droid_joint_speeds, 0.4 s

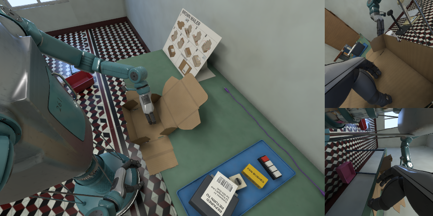R joints -45 16 12 124 84 -43 -133, 253 -232 822, 72 2 -70, 11 98 14, 50, tips 15 14 124, 21 80 126, 4 79 125. L joints 37 19 -54 89 62 -65 -53, 404 6 817, 9 -3 -100, 11 99 -2, 59, tips 15 -5 124, 21 -81 125, 4 -79 125. Torso joints 355. Base. Camera 279 -423 1467, 26 55 -79, 89 -45 -2

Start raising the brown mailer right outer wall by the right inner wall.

[0.11, -0.18, -0.10, -0.61, 0.78, 0.12, -1.34, 0.48, 0.000, 0.000, 0.000, 0.000, 0.000, 0.000, 0.000, 0.000, 0.000, 0.00, 0.00, 0.00, -0.02, 0.00, 0.01, -0.01, 0.55, 0.000, -0.018, 0.000, 0.001, 0.002, 0.001, 0.000, 0.000, 0.000, 0.001, 0.000, 0.000, 0.000]
